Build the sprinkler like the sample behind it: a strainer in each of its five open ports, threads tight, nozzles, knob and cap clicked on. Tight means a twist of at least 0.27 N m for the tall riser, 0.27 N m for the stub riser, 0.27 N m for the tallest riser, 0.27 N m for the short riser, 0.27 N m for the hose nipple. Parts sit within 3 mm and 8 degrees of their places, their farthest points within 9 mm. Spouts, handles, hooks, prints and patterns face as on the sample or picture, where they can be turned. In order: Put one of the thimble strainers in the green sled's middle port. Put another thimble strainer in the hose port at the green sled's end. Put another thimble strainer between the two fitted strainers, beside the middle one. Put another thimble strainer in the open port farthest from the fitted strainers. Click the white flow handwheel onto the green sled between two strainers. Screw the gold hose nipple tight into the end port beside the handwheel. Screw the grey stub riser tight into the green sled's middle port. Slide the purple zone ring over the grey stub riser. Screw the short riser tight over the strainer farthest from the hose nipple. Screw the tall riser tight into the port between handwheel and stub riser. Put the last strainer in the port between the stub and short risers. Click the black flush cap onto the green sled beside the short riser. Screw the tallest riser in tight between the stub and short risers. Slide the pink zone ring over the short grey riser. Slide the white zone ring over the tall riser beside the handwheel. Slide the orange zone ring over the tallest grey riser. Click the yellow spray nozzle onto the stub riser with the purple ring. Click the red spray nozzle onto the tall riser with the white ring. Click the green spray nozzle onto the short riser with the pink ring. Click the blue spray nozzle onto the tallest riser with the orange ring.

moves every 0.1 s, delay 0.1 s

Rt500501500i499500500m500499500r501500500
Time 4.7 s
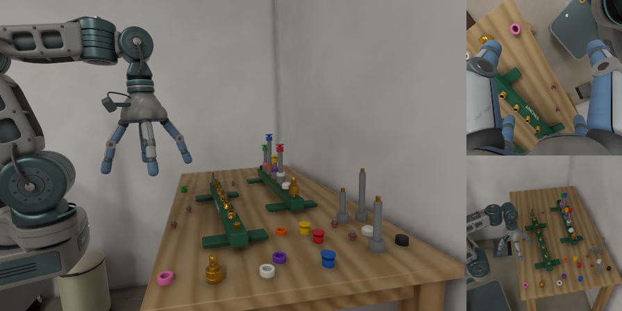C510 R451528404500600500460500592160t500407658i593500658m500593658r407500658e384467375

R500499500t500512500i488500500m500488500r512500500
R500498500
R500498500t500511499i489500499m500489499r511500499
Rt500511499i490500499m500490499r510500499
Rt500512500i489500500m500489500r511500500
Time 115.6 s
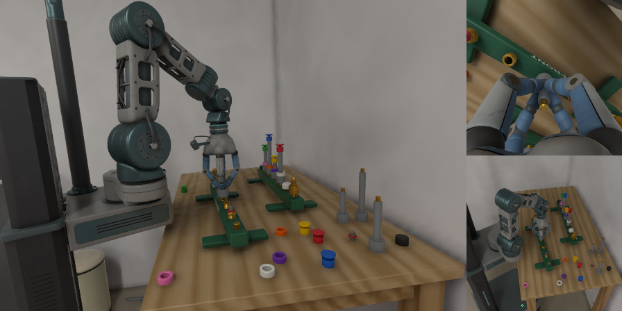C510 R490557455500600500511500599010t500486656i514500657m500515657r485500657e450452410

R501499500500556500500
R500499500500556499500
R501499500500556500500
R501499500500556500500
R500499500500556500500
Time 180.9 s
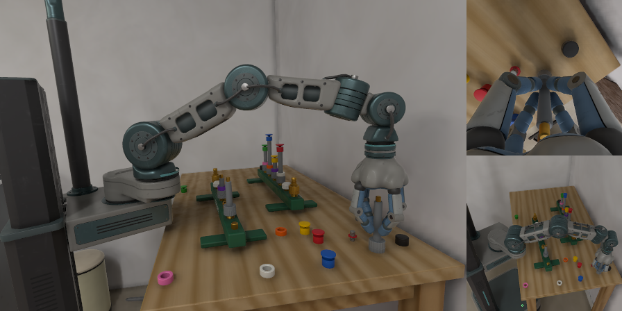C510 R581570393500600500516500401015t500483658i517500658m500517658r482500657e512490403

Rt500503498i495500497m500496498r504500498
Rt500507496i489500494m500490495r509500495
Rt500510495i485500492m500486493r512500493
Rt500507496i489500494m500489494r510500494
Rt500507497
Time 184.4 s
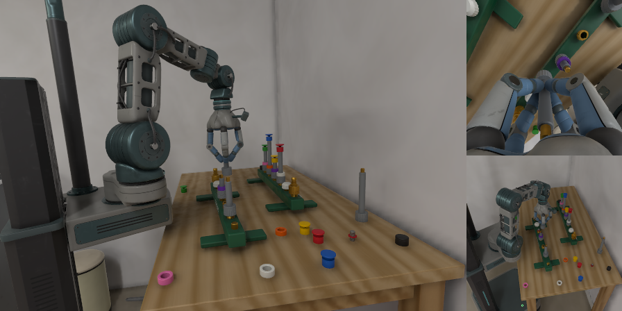C510 R492539469501600499401501487010t500486656i514500657m500515657r486500656e451453413

R491515507501486501500
R497511503501495501500
hold
hold
hold
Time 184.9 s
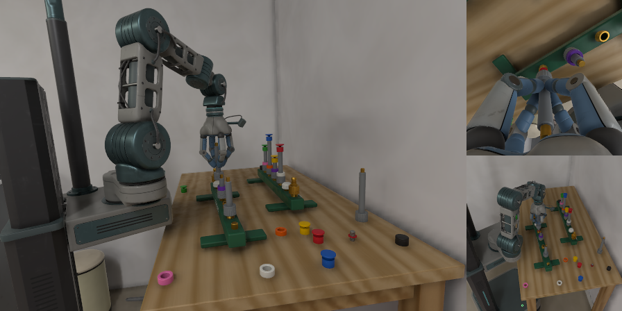C510 R486544473500600500409500459010t500486656i514500657m500515657r486500656e452453416

hold
R501507500500492500500
R501514501500484500500
R501514501500481500500
R500510500500481500500
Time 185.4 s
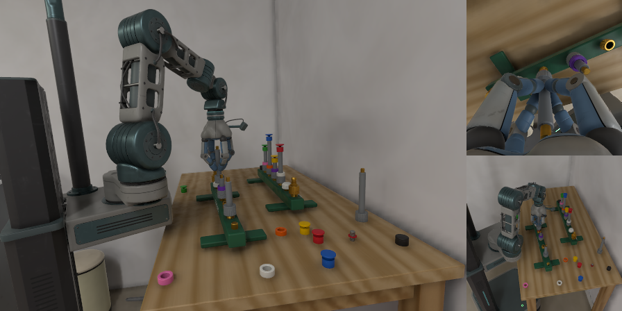C510 R487547474499600500416500446010t500486656i514500657m500515657r486500656e453453417

R499509499500483500500
R500509500500486499500
R500508500500492499500
R500507500
R500505500
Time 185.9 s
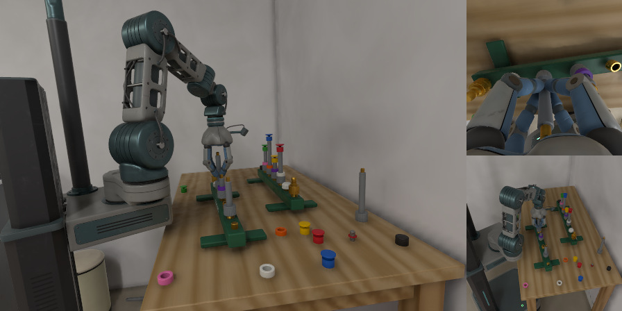C510 R487552474500600500432500427010t500486656i514500657m500515657r486500656e454453418

hold
Rt500527482i458501465r541501466
hold
R501502499500504500500
R500502499500523500500
R500502499500544500500
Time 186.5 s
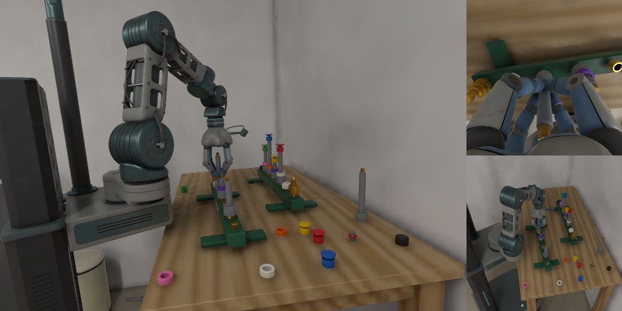C510 R486553474500600500427500431010t500486656i514500657m500515657r486500656e454454419

R500502499500554500500e496503501
R500502499500557500500
R500502499501557500500
R500502499500557500500
R500501499500557500500
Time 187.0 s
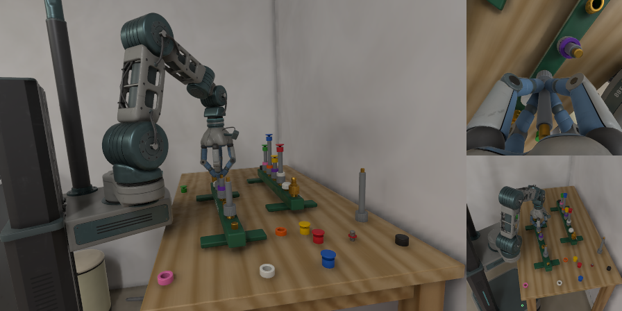C510 R486553474500600500401500514010t500486656i514500657m500515657r486500656e453454419

R500501499500557500500
R500501500500556500500
R500501500500556500500
R500501500500557500500
R500501500500557500500
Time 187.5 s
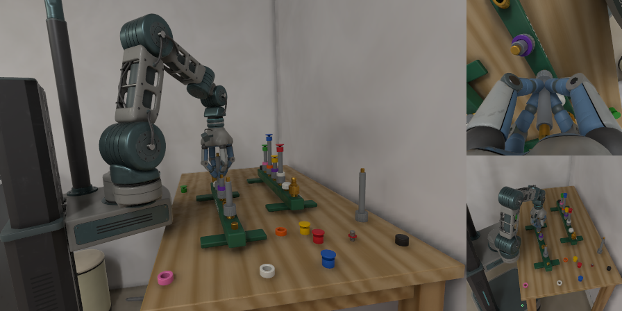C510 R486553474500600500462500593010t500486656i514500657m500515657r486500656e452455419

R500501500500557500500
R500501500500557500500
R500501500500556500500i458501465m501458464r541501466
R501501499500556500500
R501501499500557500500e504498500
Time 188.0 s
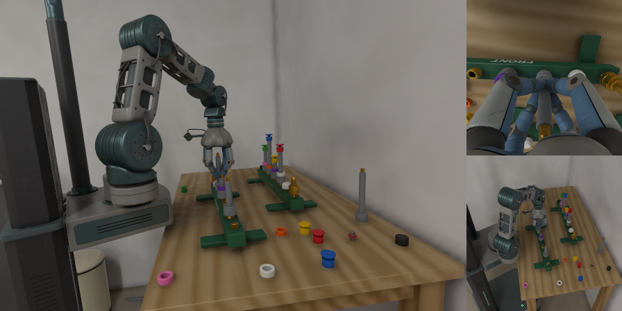C510 R486553474500600500561500579010t500486656i514500657m500515657r486500656e452455419

R501501500500557500500
R501501500500556500500
R500501499500556500500
R501501499500556500500
R501500499500556500500
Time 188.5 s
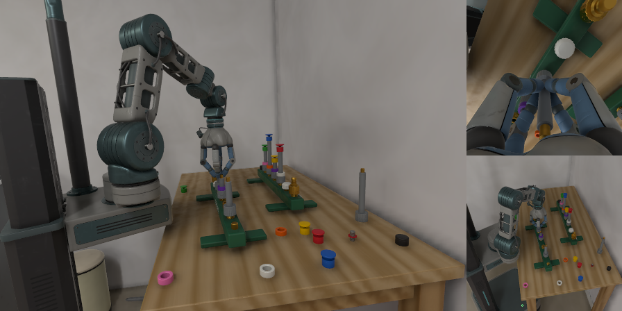C510 R486553474500600501599500486010t500486656i514500657m500515656r486500656e452455419

R500500499500556500500
R500500499500556501500e503499500
R500500499500556501500
R501500499500556500500
R500500499500556500500
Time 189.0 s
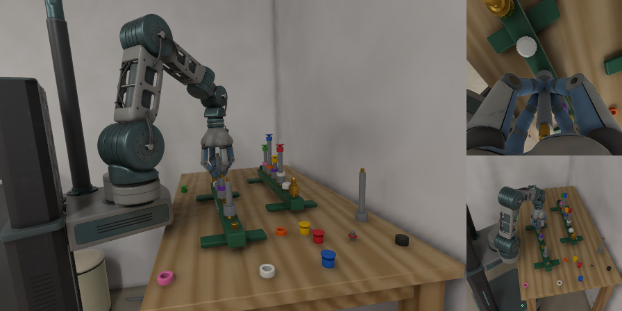C510 R486553474500600500527500404010t500486656i514500657m500515656r486500656e452455419

R500500499500551500500t500521487i466501475m501466475r533501476
R500500499500532500500t500507496i487500493m500487493r512500493
R500500499500512500500t500499500i501500500m500501500r499500500
Rt500497500i503500500m500503500r497500500
Rt500496500i505500500m500505500r495500500
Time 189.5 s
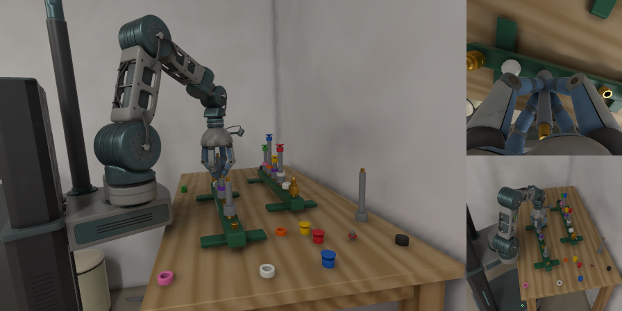C510 R486553474500600500467500405012t500484657i515500657m500516657r484500657e451455420

Rt500494500i506500500m500506500r494500500
Rt500494500
Rt500497500
hold
hold
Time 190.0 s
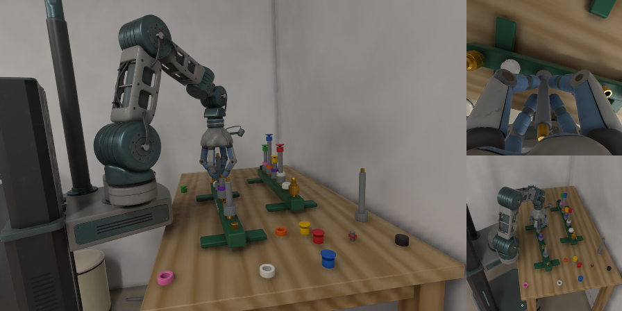C510 R486553474500600500468500405026t500477657i522500657m500523657r477500657e451455419

R500500500500477500500
R500500500500454500500
R500500500500445500500t500500501e502500501
R500500500499445500500
R500500500500445500500
